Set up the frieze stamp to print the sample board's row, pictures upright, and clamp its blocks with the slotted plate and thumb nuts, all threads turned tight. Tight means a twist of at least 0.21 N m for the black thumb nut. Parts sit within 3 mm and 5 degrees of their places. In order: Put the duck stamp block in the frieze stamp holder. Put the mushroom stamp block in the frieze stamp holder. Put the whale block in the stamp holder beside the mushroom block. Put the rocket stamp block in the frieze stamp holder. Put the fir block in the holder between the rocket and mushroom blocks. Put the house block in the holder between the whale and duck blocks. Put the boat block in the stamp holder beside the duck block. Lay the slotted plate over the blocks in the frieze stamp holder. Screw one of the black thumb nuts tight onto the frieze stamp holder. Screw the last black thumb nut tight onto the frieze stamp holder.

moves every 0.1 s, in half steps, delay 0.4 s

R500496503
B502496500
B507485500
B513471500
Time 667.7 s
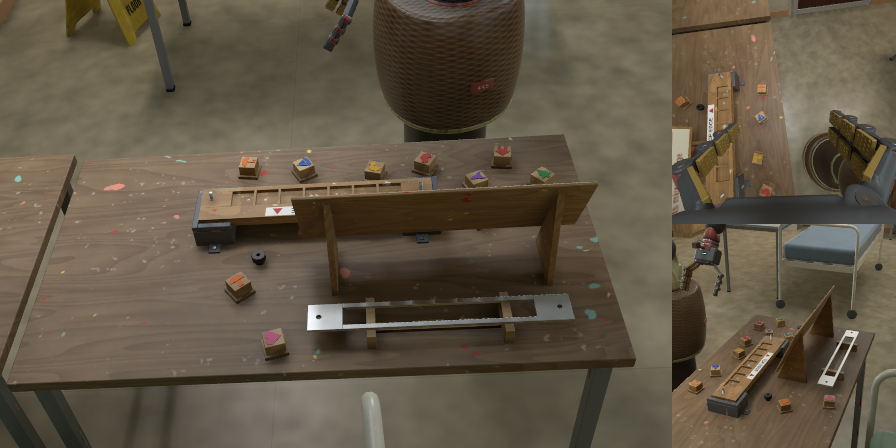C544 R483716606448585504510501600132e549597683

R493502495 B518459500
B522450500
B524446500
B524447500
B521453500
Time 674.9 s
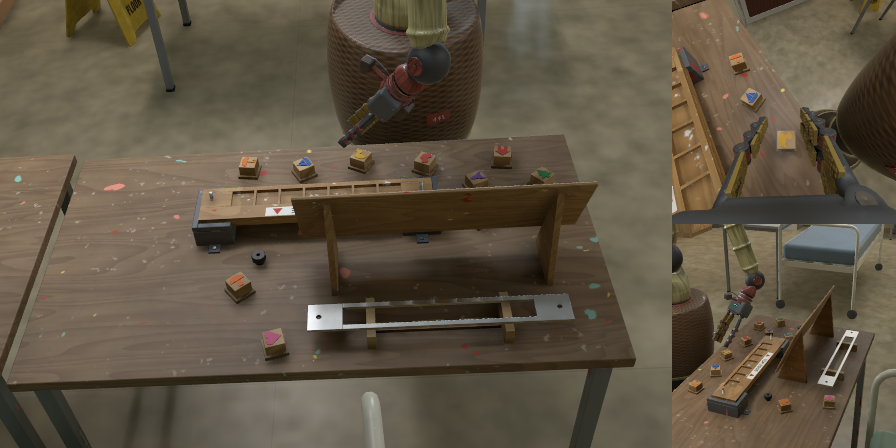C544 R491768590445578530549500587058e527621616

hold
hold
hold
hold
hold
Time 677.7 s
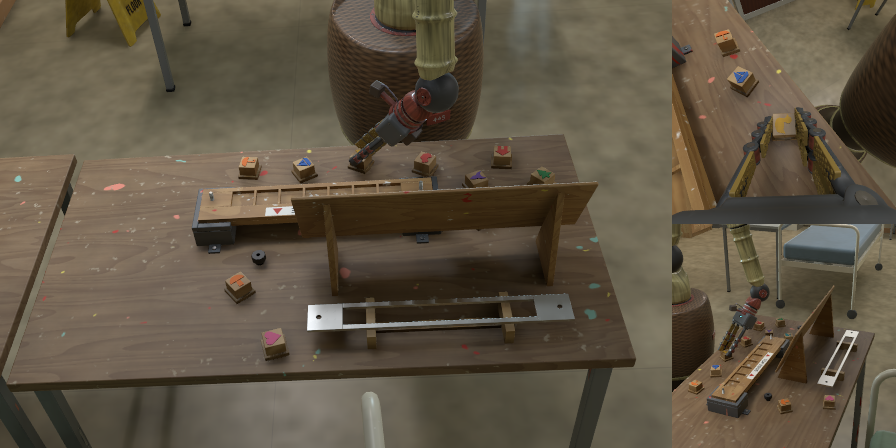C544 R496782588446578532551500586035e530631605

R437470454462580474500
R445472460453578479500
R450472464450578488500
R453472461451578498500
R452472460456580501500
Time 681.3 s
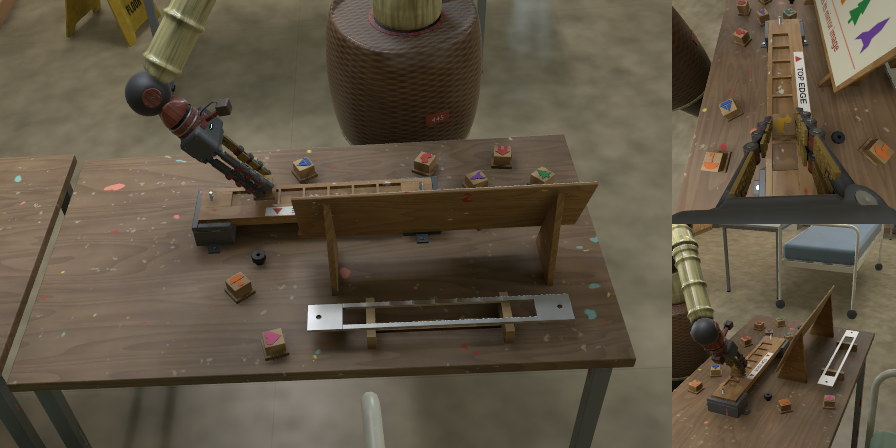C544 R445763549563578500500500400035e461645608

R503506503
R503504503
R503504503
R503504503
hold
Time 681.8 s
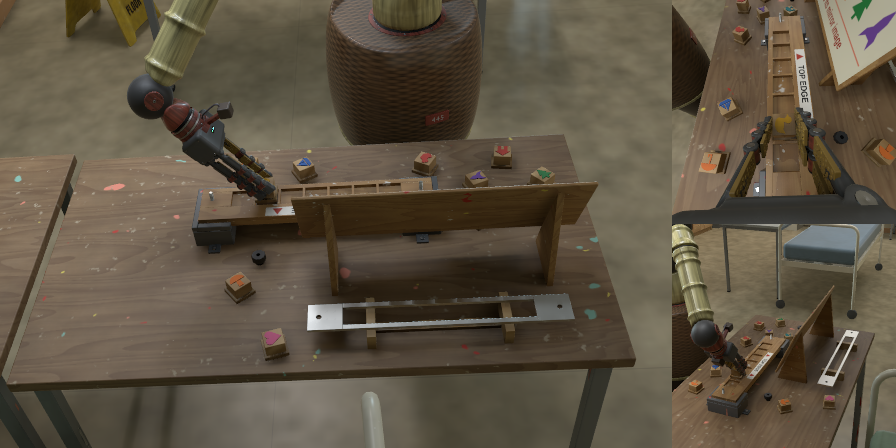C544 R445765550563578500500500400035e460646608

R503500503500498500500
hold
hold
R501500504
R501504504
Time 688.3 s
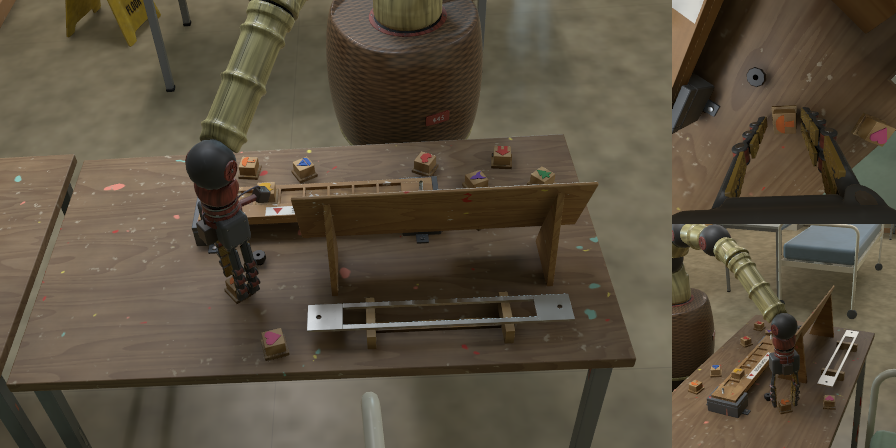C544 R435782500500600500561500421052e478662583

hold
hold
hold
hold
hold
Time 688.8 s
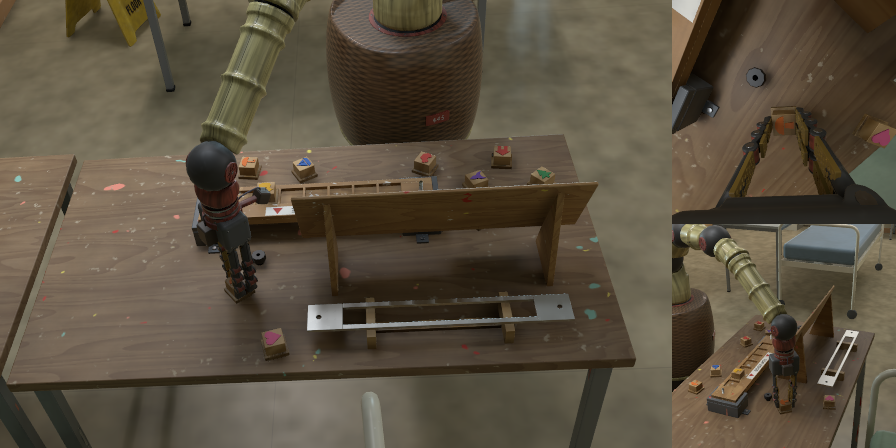C544 R435782500500600500561500421036e478662583

hold
R501472502
R501444502499496498500
R501406502499482498500
R501382504500464500500
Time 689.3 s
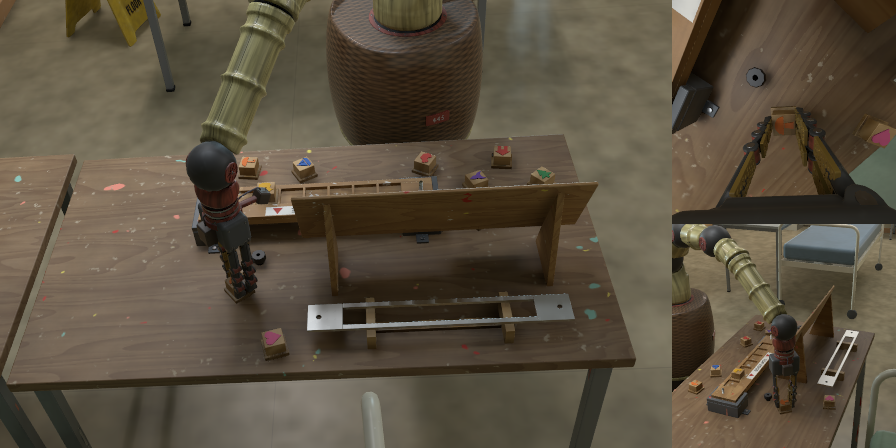C544 R435782500500600500561501421035e478662583

R503366503500446500500
R504368505500432500500
R512386514502422499500
R522406526503414500500
R538440541503408500500
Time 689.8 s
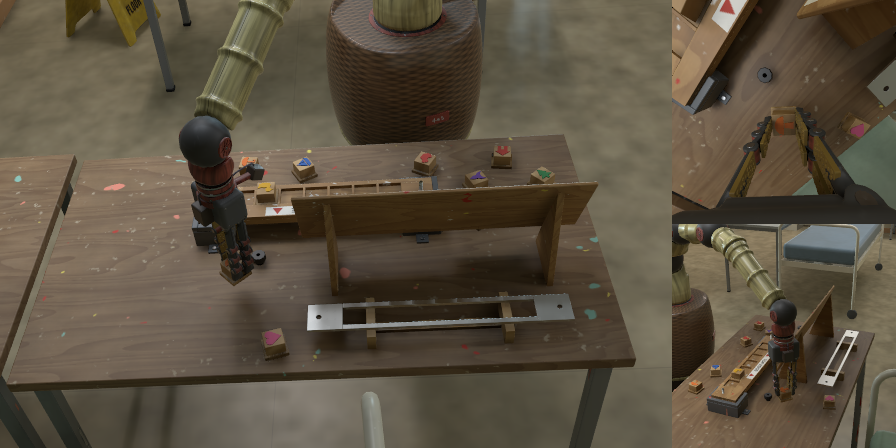C544 R435766500500600500571500430035e480652586

R553468555500408500500
R566498570500408500500
R575516581500408500500
R581530588502406499500
R583532590502406499500
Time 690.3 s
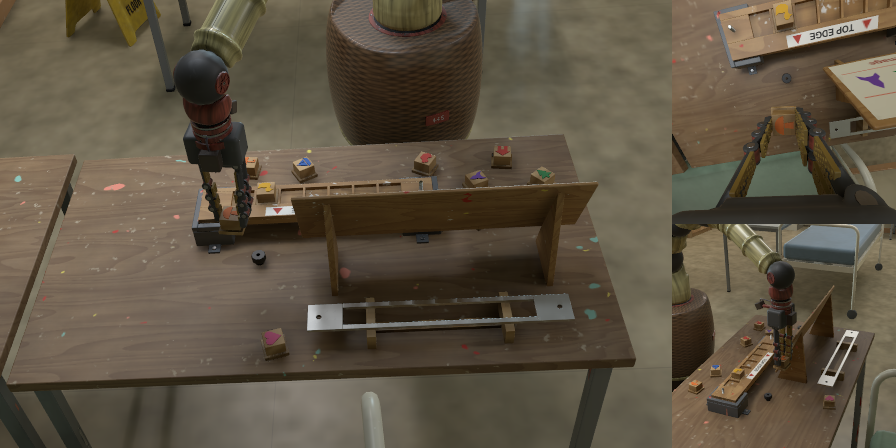C544 R440740505500600500600500494035e485636594

R584534591502408499500
R587534592502412499500
R588534593502420499500
R584534589502430499500
R568540573502444499500
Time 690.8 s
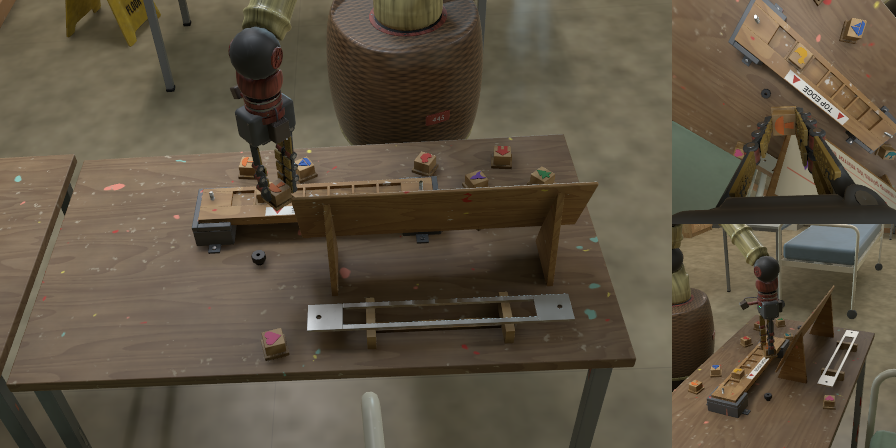C544 R459745525499600499571501570035e496621608

R550544555502458499500
R527544532502476499500
R512538514
R503520503
R500504503
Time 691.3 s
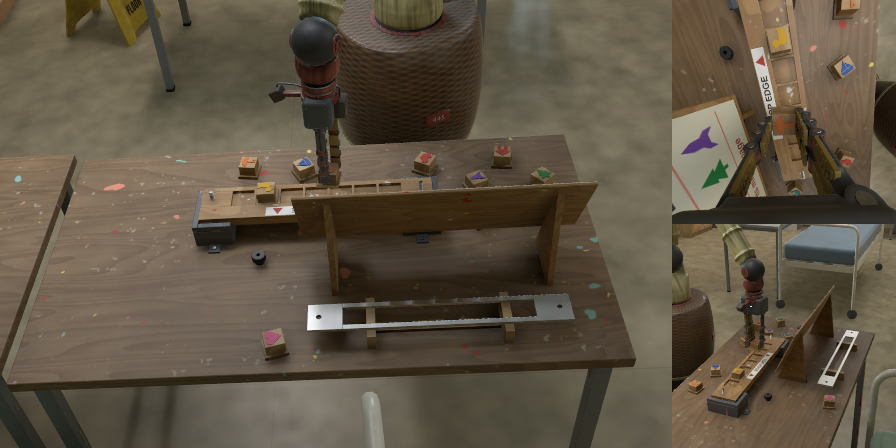C544 R481756547499600499511501599035e506614619

hold
hold
hold
hold
hold
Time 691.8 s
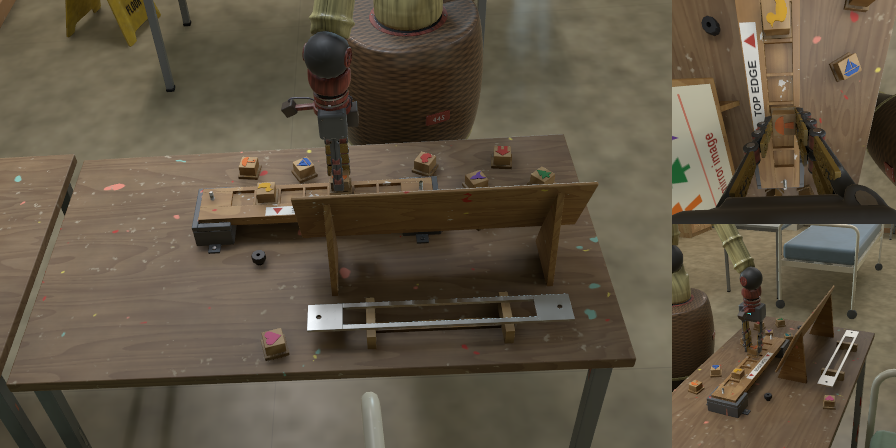C544 R484764551500600500500500600035e507617618

R501496502
hold
R501496502
R500496500
hold
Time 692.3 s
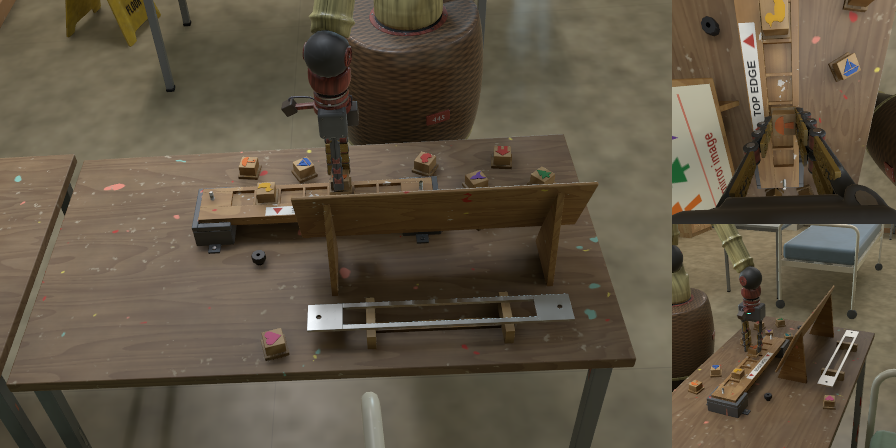C544 R484764551500600500500500600035e507617618

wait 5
R502502499
R500506497
R500508497
R501506502
R503504503
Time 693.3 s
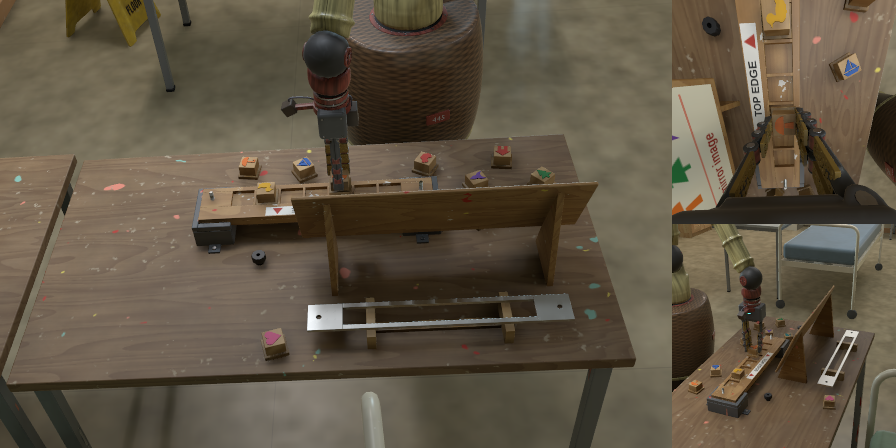C544 R484764550500600500500500600035e507617617

R504502505
R503504503
R503506503
hold
hold
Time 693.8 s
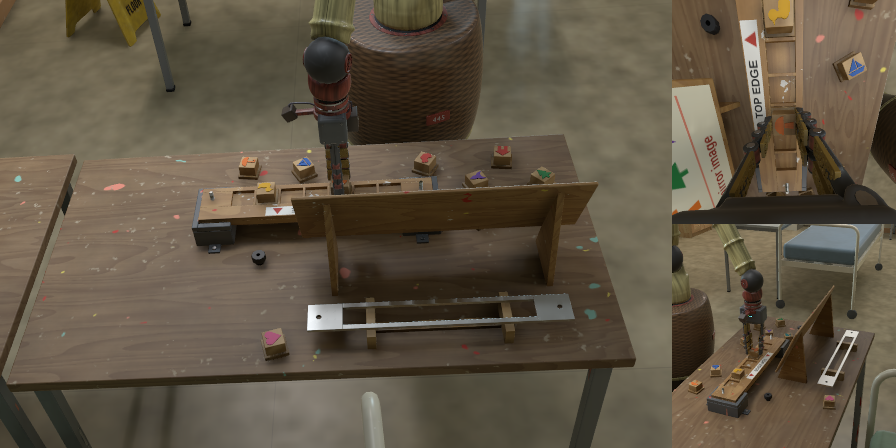C544 R484766550500600500500500600035e506618616

hold
R503500503
R500504503
R500504503
R500502503
hold
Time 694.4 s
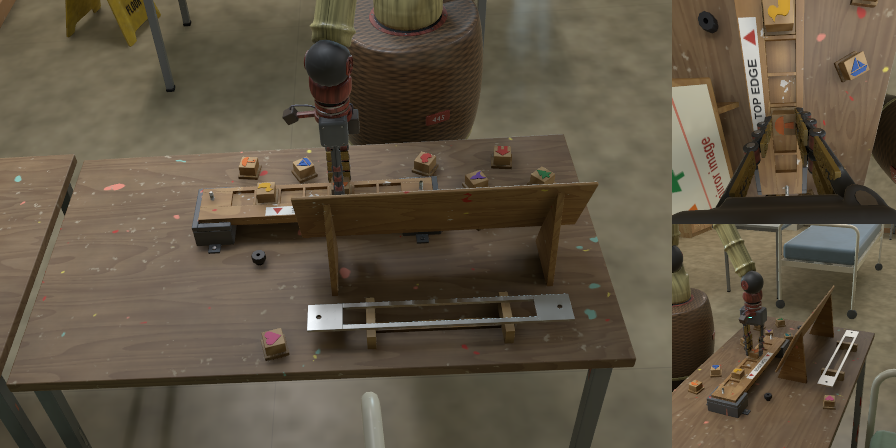C544 R484768550500600500500500600035e506619615

hold
R500500503
R500498503500500500513
Re504516505
hold
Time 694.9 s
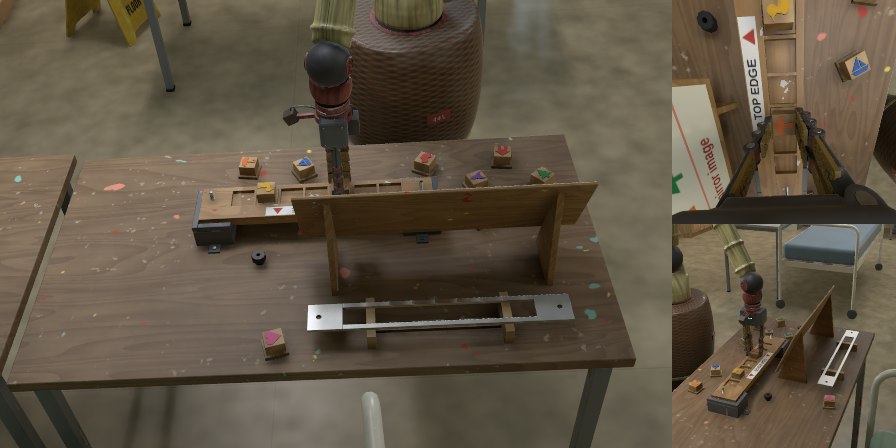C544 R484769550500600500500500600035e506620615

hold
hold
hold
R503496503500500500500
hold
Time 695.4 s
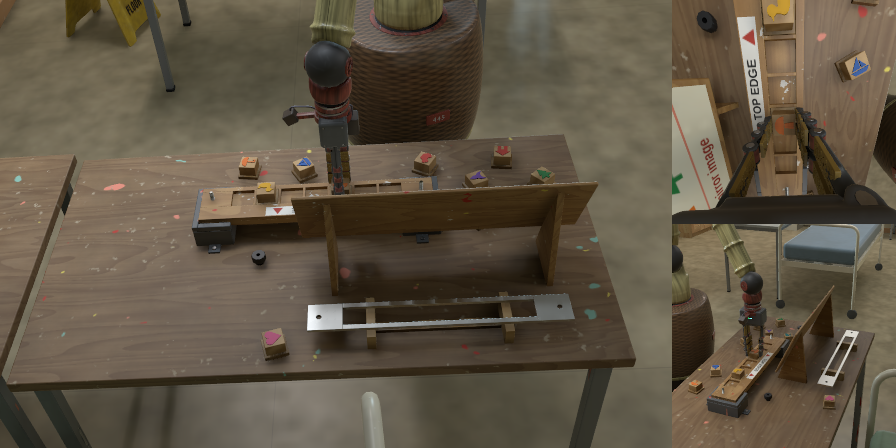C544 R484769550500600500500500600038e506620615

R501496502
hold
hold
R503470503
R510446502500498503503
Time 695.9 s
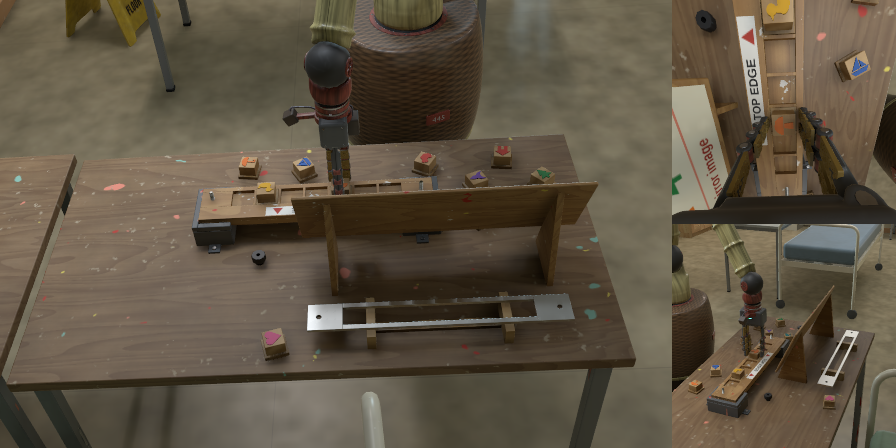C544 R484769550500600500500500600048e506620615

R543434498499490511500
R580444495500480521507
R611464488498472531500
R626484487494468536508
R631498487493464538500
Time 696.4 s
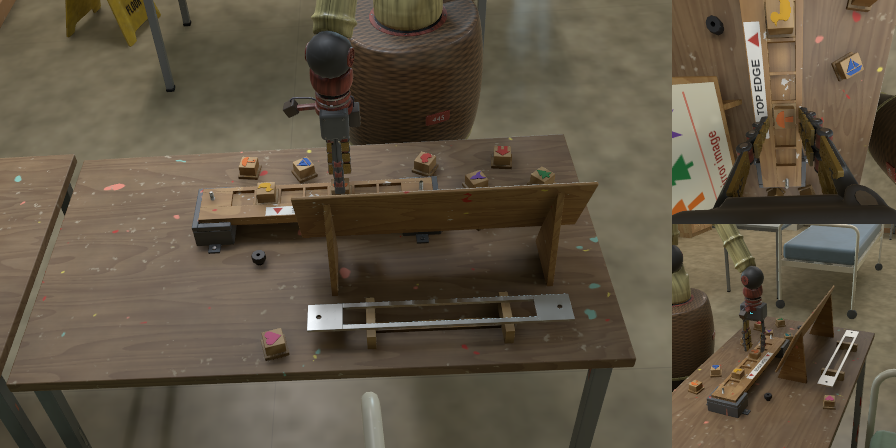C544 R485762549498600500499500600048e507617618

R630498486489462539500
R630498486484462537500
R632498484483462536500
R630500486482466531500
R622508485484470527500
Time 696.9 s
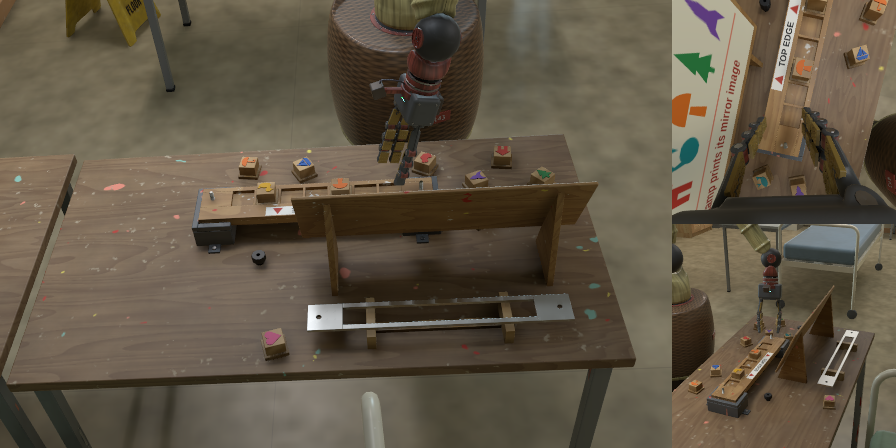C544 R516756546469595492472499596058e528614623

R590532488486476520500
R556554491489482512500
R521558497494490505500
R503546500
R494526502
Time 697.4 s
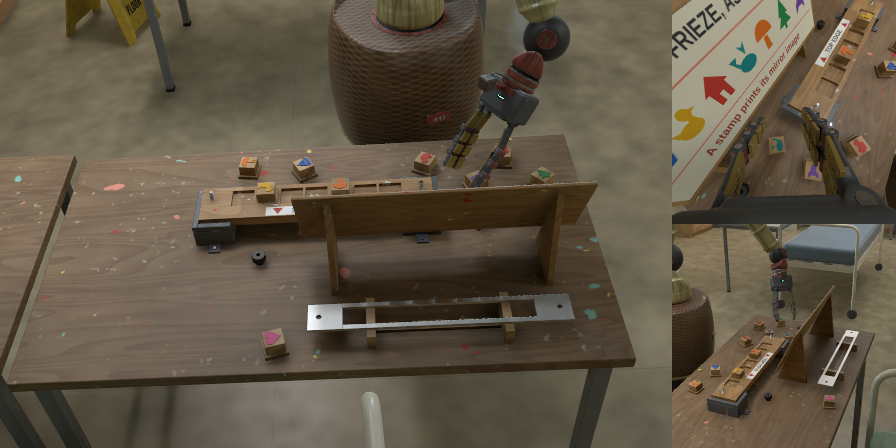C544 R550758541448579466444499583058e550621624

hold
hold
hold
hold
hold
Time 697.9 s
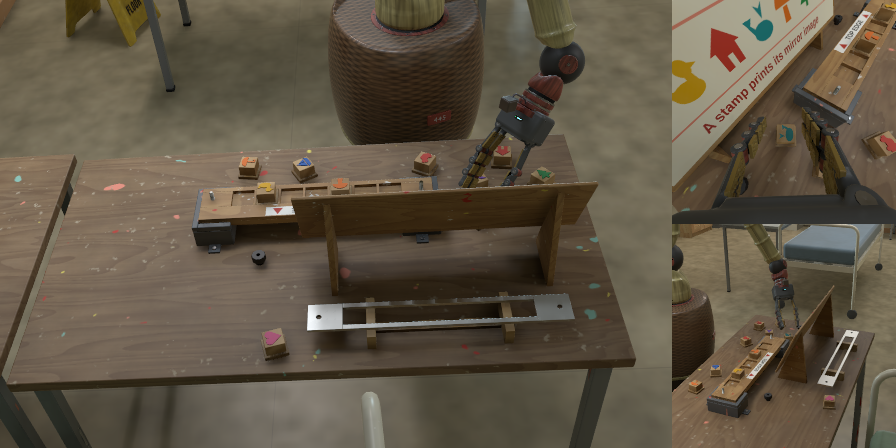C544 R555769541447575460439500579058e559631619

R494498500
R493498501
R493498501
hold
hold
hold
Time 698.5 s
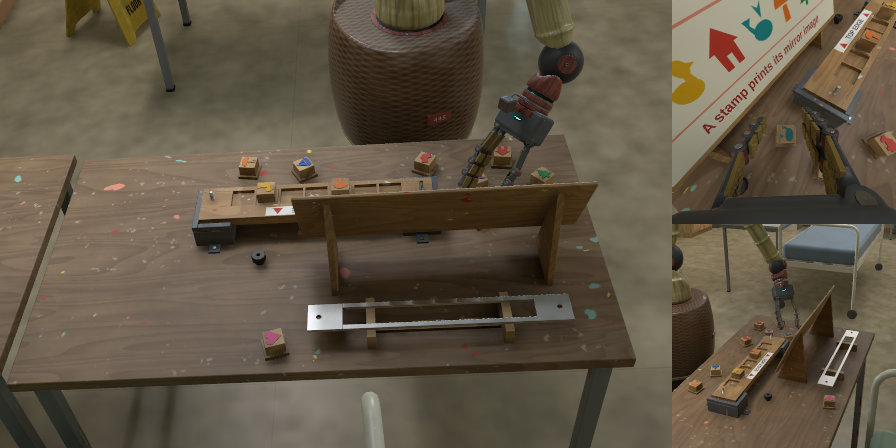C544 R554769540448575460439500579058e558631619

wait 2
R501514504500504500500
R504532507500506500500
R505542509
R504538505499502498484
R501532504499502498500
R498524504
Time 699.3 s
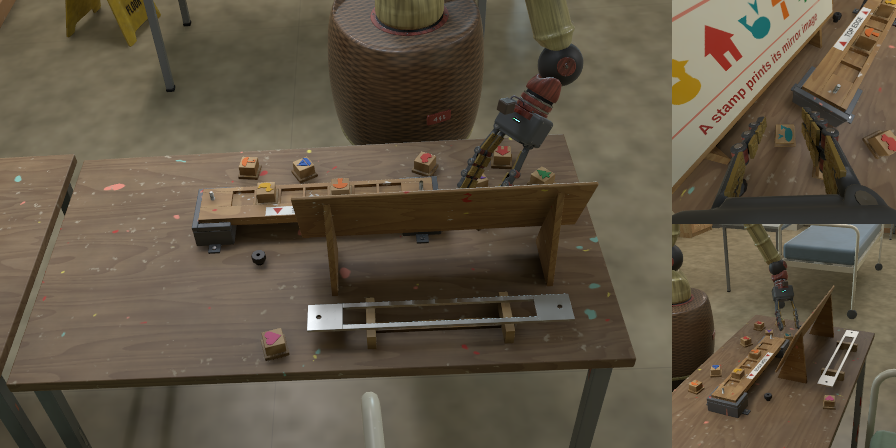C544 R554772541447575461441500580058e559632618

R497512503
hold
hold
R498496501500500500482
hold
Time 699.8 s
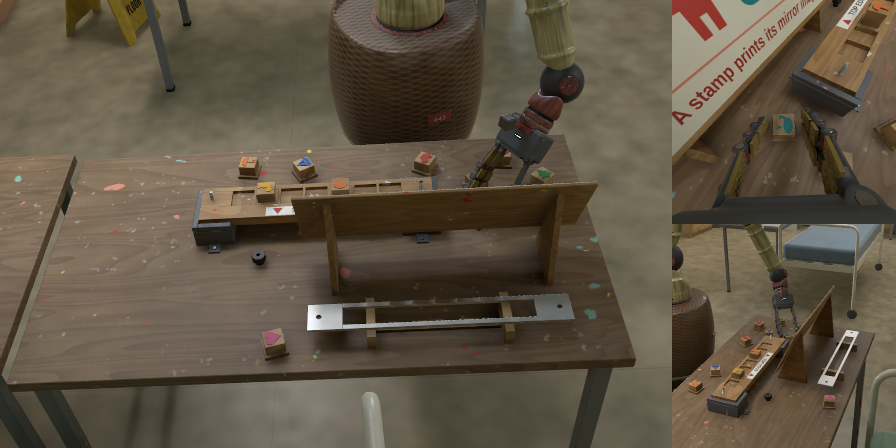C544 R555781542446575462442500582052e562639614

hold
hold
hold
hold
hold
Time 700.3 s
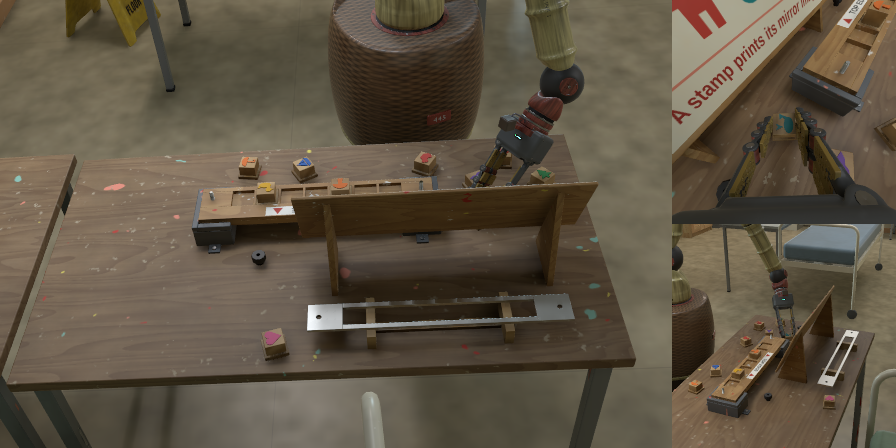C544 R556781542446575462442500582035e562639614

hold
R497474500
R496448501
R489416502502506499500
R475400505502512499500
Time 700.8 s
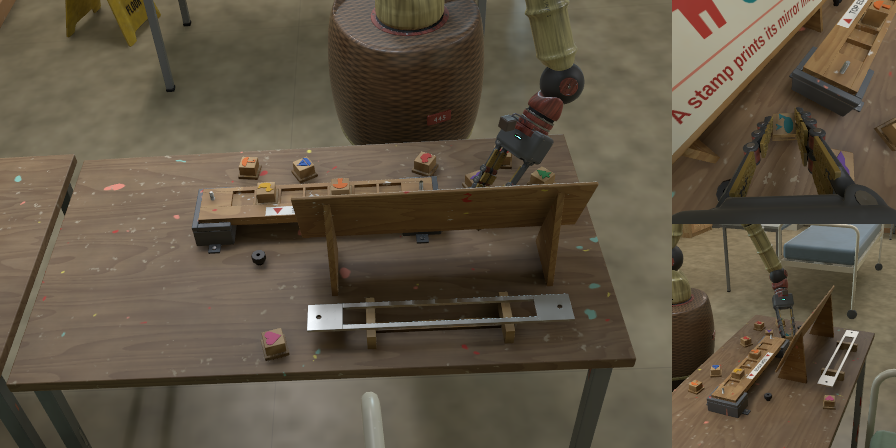C544 R556781542446575462442500582035e562639614

R447400506500520500500
R413418509501526502500
R387448510501528502500
R376472512501528502500
R370486514500528503500
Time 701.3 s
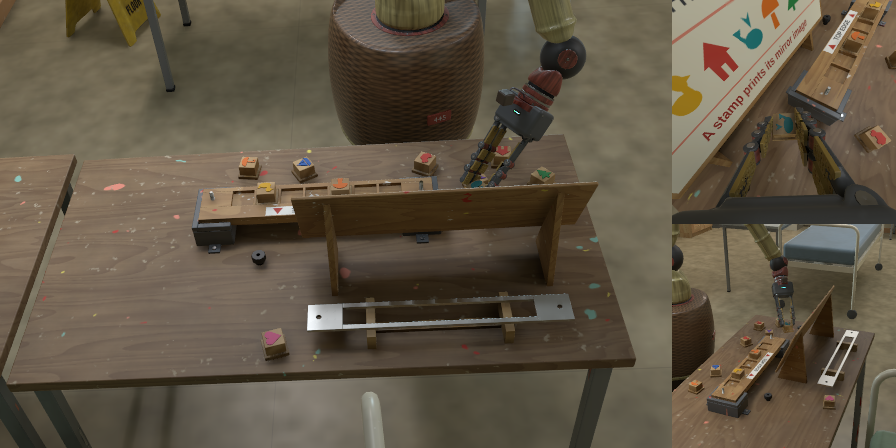C544 R550761542444576466448501586035e555626621

R370488514498528501500
R370488514498528501500
R370486514498528501500
R370488514500526503500
R371490513500524503500
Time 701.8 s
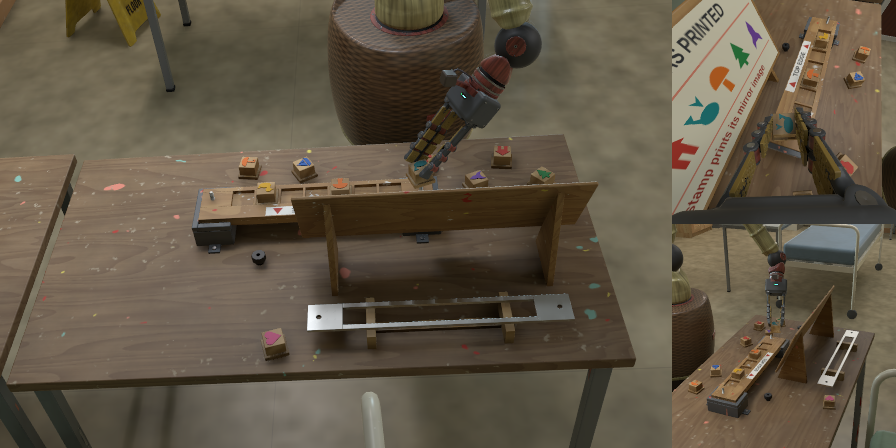C544 R523754545438576480468500595035e544621622

R376494515500522503500
R385500514501520502500
R414524511498514501500
R447548506498510501500
R475554505
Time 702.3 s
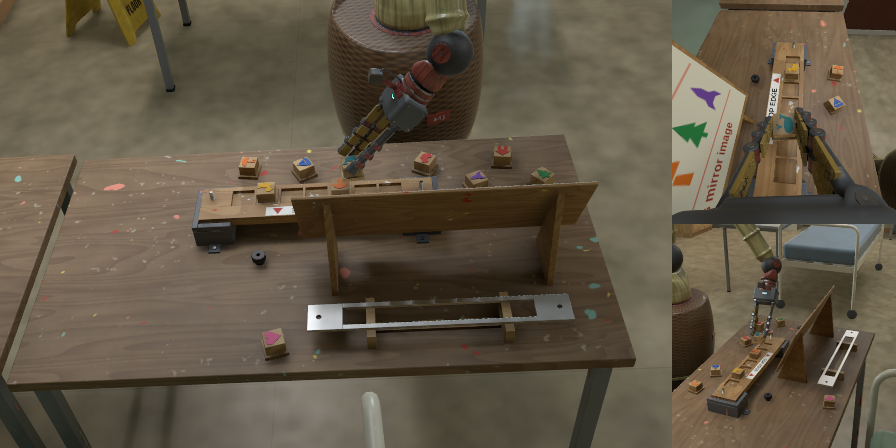C544 R490752548435576494491500600035e530619621

R494542502
R503520503
R502506506
hold
hold
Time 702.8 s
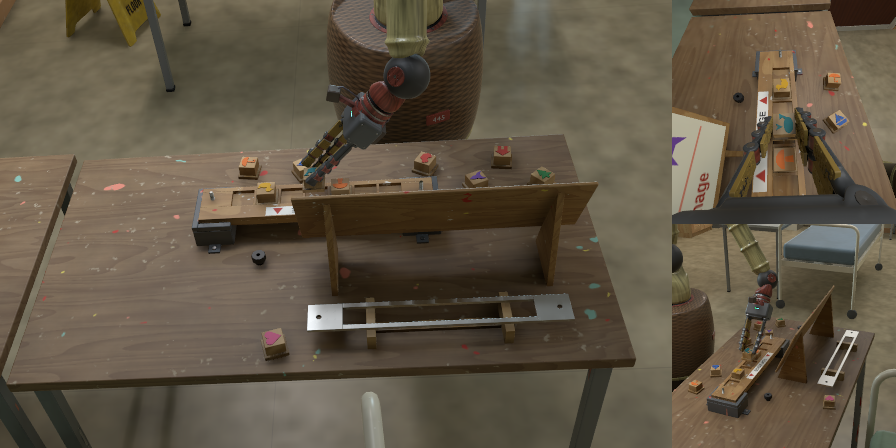C544 R473761550434575501501500600035e522624614

hold
hold
R504496502
Re505522515
hold
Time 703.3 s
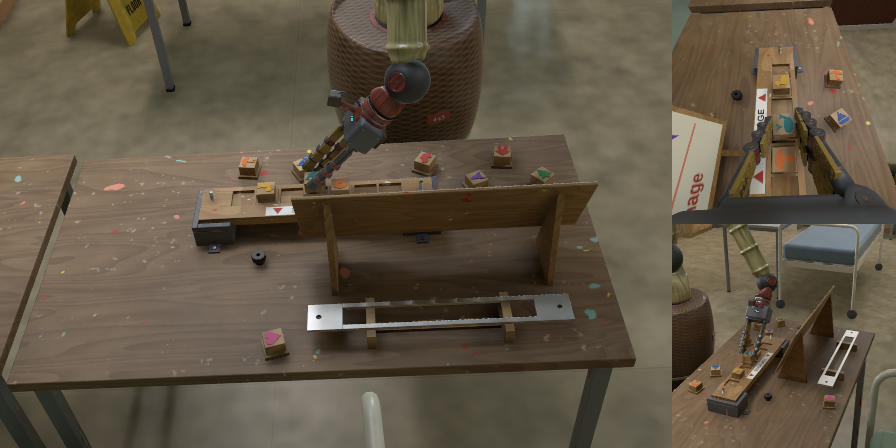C544 R473763550434575500500500600035e522626612

R503496503
hold
hold
hold
hold
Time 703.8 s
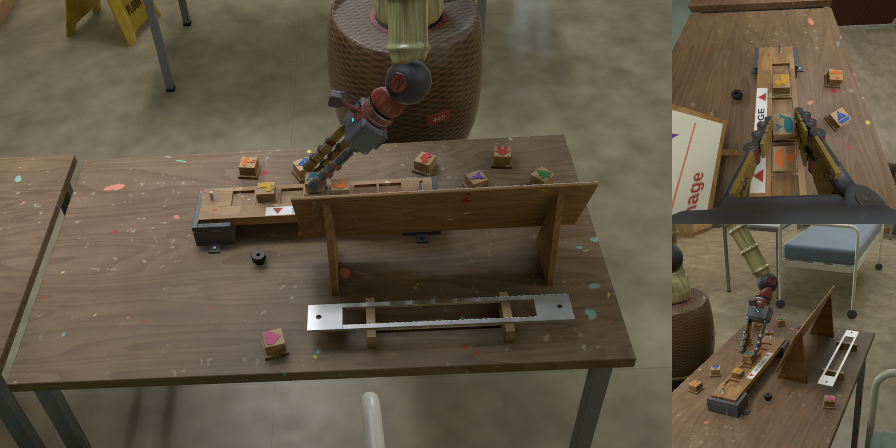C544 R474763550434575500500500600035e522627614

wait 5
R500500500
R500506500
R500508500
R500506500
R500504503
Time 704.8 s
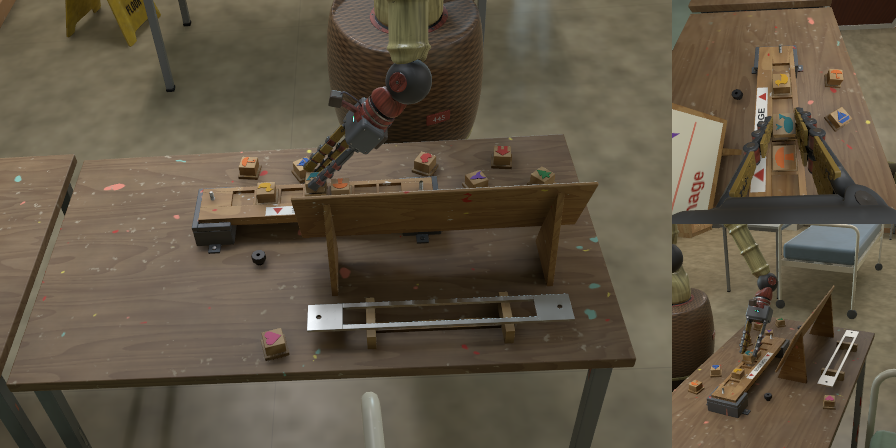C544 R474763550434575500500500600035e522627614

R498504504
R500504503
R500506503
hold
hold
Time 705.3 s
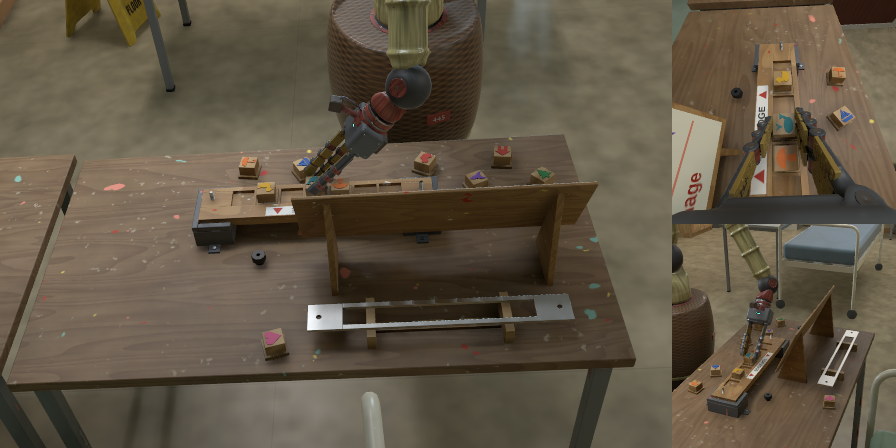C544 R474765549434575500500500600035e522629612

hold
R500500503
R500504503
R501504502
R501502502
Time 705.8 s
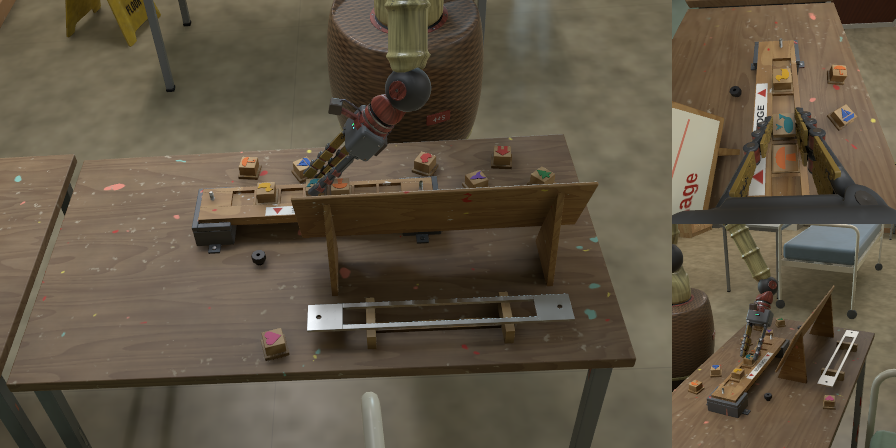C544 R474767549435576500500500600035e522630612

hold
hold
R500498503
R500496503500500500513
hold
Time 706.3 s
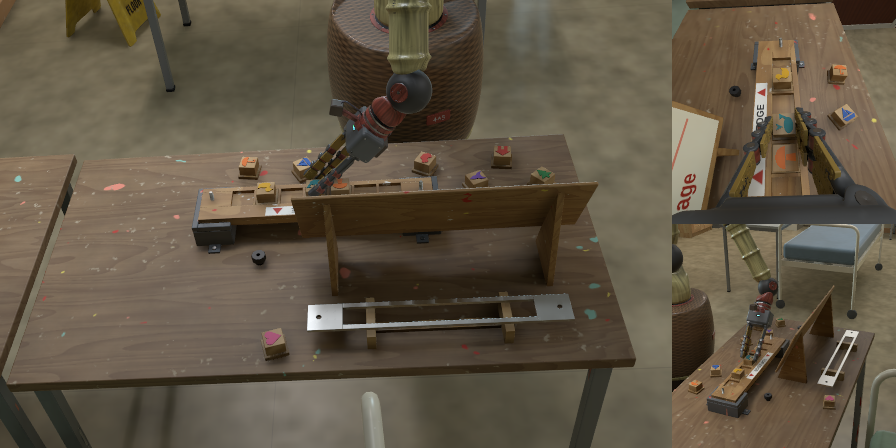C544 R474768550434575500500500600035e522631611

hold
hold
hold
hold
hold
hold
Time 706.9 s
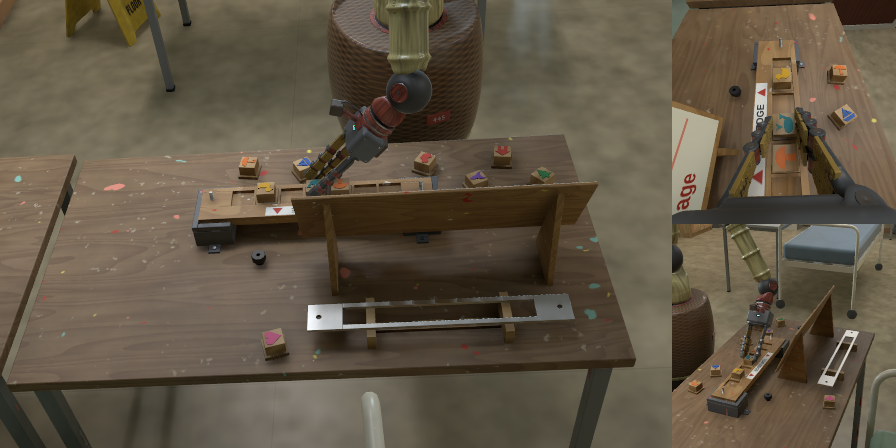C544 R474768550434575500500500600035e522630611

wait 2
R501474502
R508450503500502497503
R539438503499516490500
R576448506498532483506
R609472504498542476500
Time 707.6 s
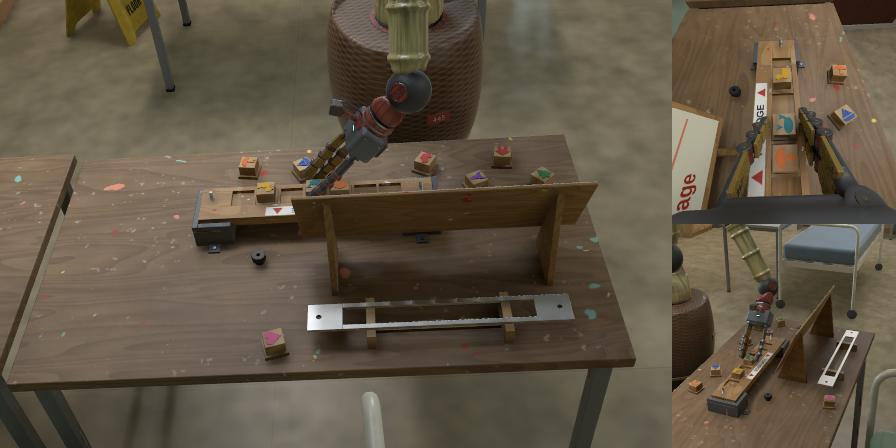C544 R474767550434575500500500600048e522630611

R626498505494548471504
R633510507491554468500
R636512507487560466500
R634510506483562468500
R634512506480562467500
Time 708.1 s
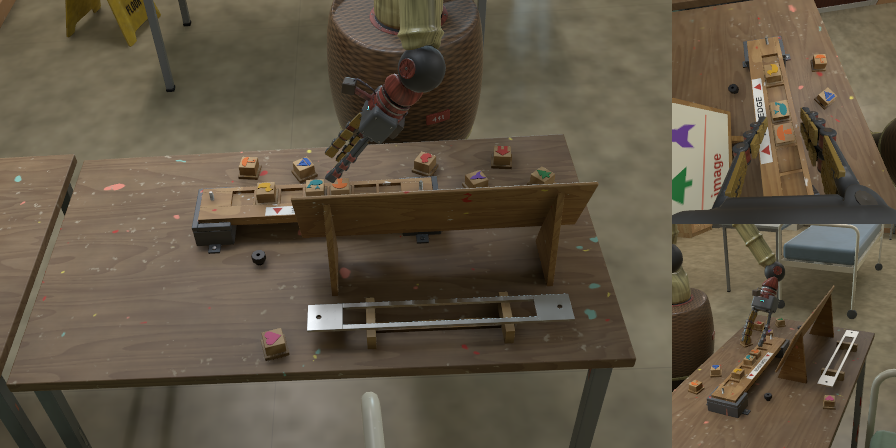C544 R487756550444582510519501598054e526623614

R633512504477560470500
R633510504475558474500
R632510503476552478500
R625512504477546483500
R602522502481538487500
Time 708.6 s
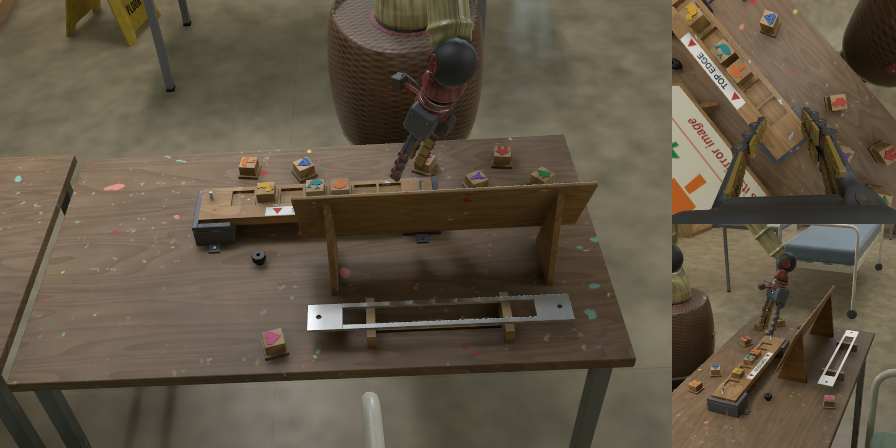C544 R525760551480596518569501572057e532621615

R574532503485528489500
R539540503492516494500
R514538501
R501524502
hold
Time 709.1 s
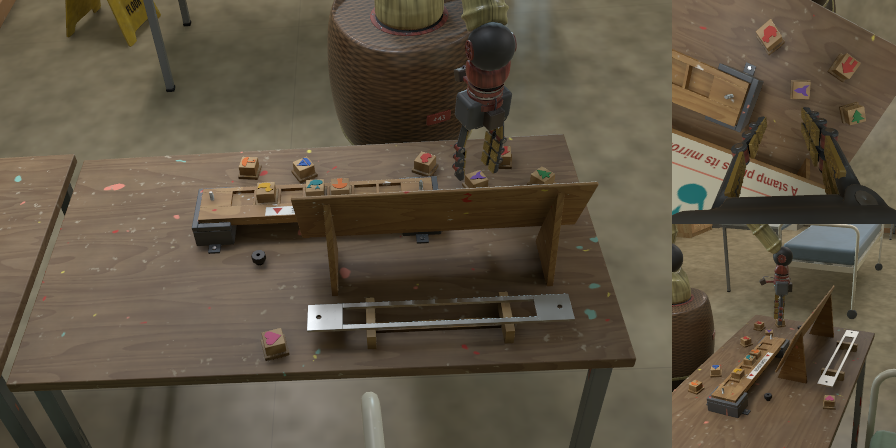C544 R554763551497600504591501541057e538620620

R497498503
R497498503499500498500
hold
hold
hold
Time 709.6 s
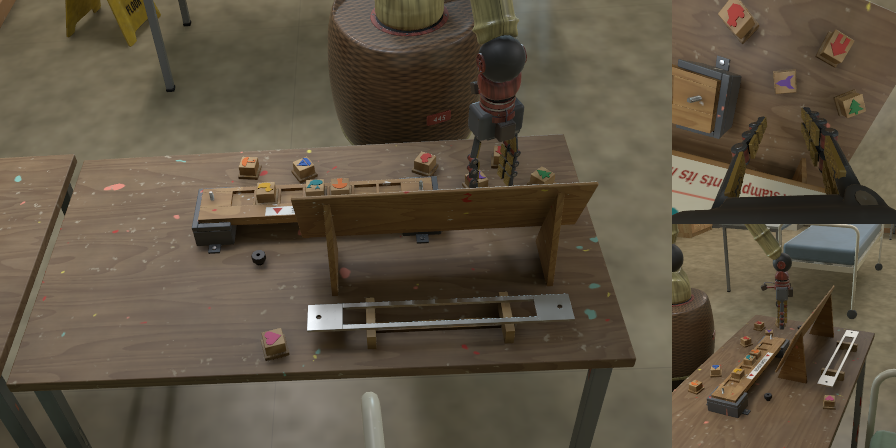C544 R559771551499600501594501535057e540623617

hold
hold
R497496503
hold
hold
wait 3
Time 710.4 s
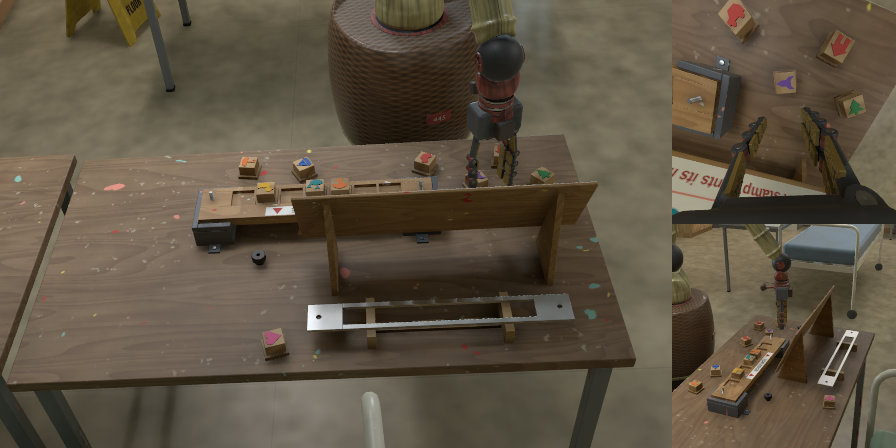C544 R559771551500600500594500535057e540623618

hold
R493504519
R489512539500498500500
R483520557500496500500
R483524563
R486530551500498500500
R491532532500498500485
R495532515
R497526508
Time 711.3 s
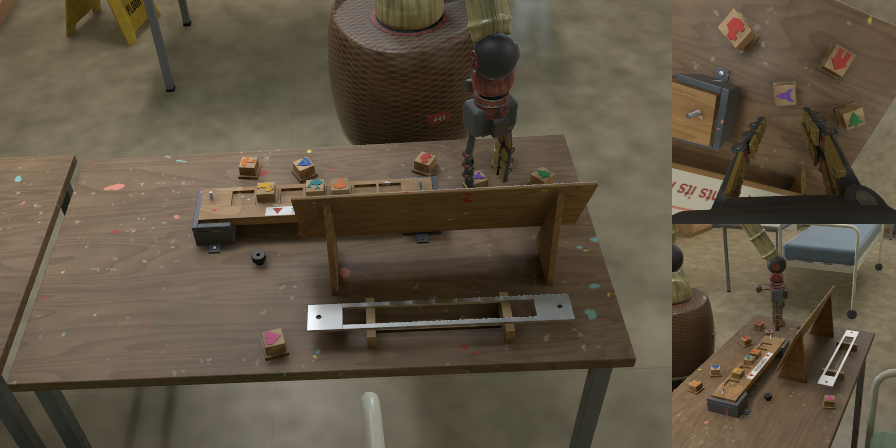C544 R557774558500600500593500536057e539622620

R498514504
hold
hold
R497496500500500500482
Re494518521
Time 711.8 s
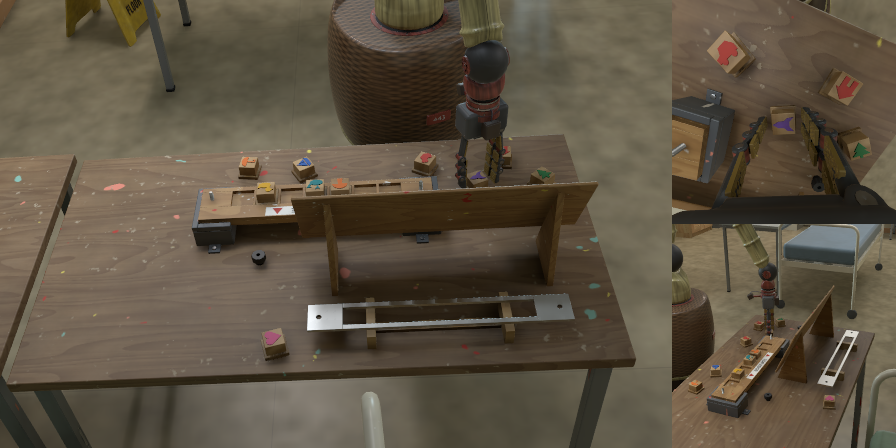C544 R555783565500600500593500537053e540625620

hold
hold
hold
hold
hold
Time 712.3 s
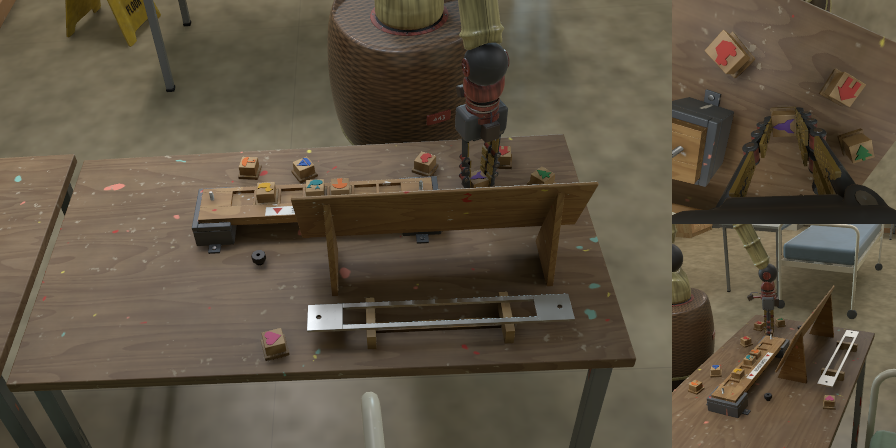C544 R555783565499600500593500537036e540626620

hold
R498472501
R498444501499496498500
R490410498499480498500
R473396497500460500500
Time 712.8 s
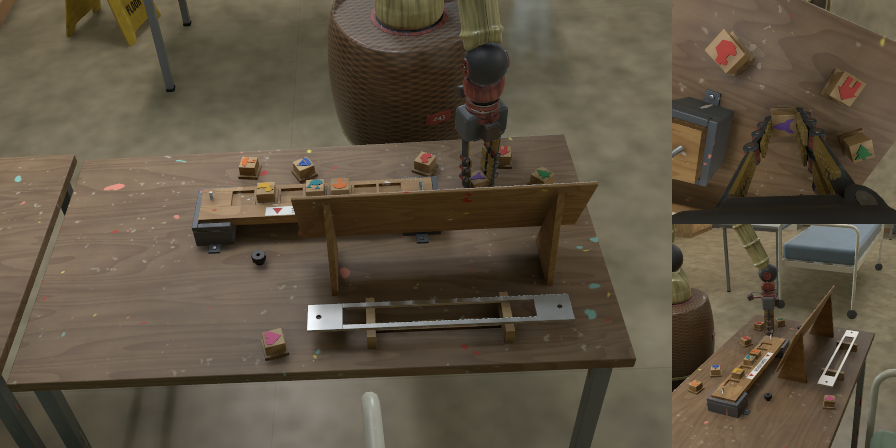C544 R555783565499600500593500537035e539626621

R443402483503436500500
R414428471503418500500
R389460461501414502500
R377484458500416503500
R375494460500422503500
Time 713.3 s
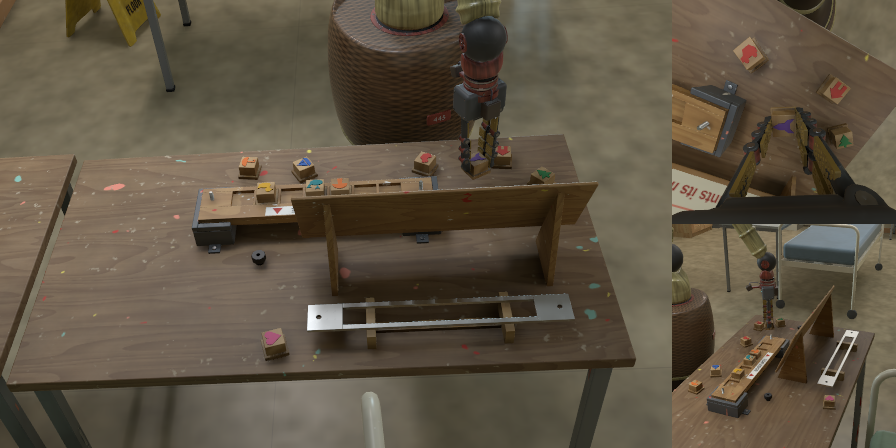C544 R553767565500600499587500550035e536617630

R380498461498432501500
R396508468498444501500
R419520477500458503500
R456532488500476503500
R483536496
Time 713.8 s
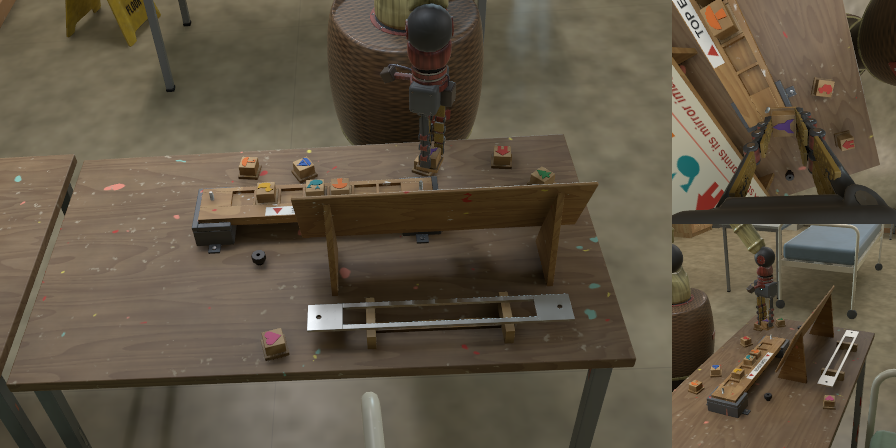C544 R526757556501600500532499595035e525614630

R497524503
R500506503
hold
Re503514510
Re503514510
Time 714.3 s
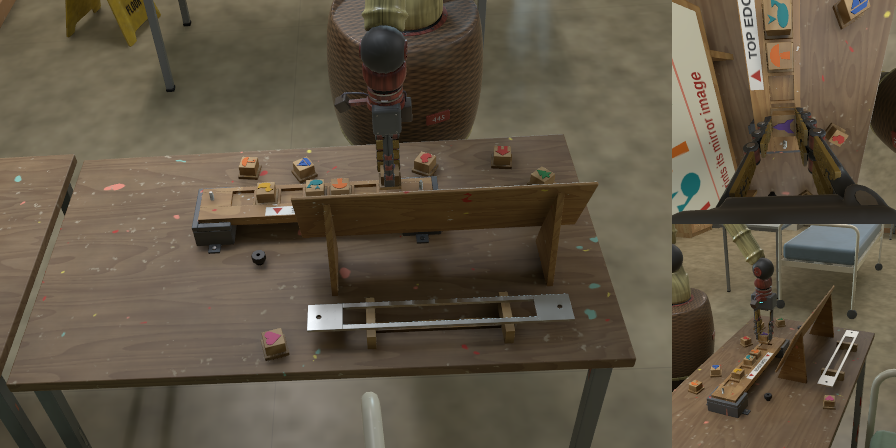C544 R509765550500600501501499600035e518619621

hold
hold
hold
hold
hold
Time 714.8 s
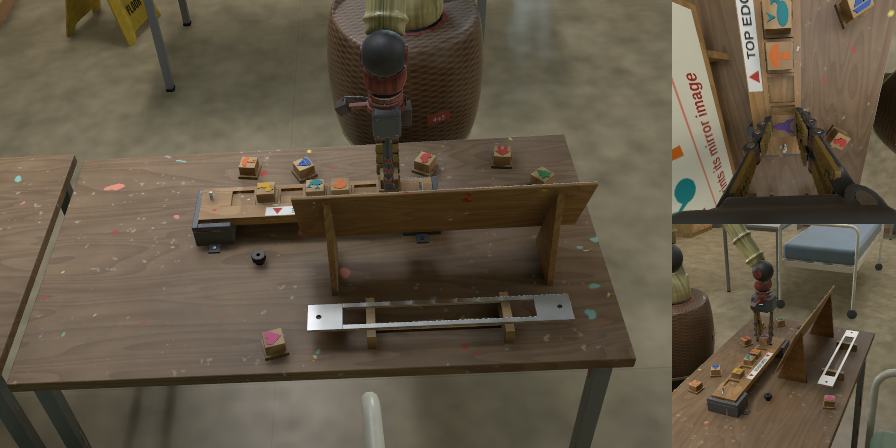C544 R509765550500600500501500600035e518620623

R503496503
hold
hold
hold
hold
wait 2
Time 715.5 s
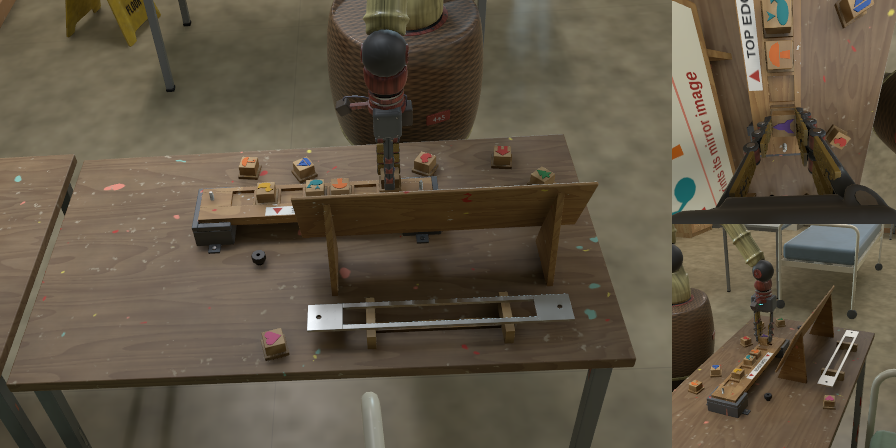C544 R509765550500600501501499600035e519621623

R500502500498498501500
R497508500
R497510500
R500506500
R501502502
R503502503
R503504503
R503506503
hold
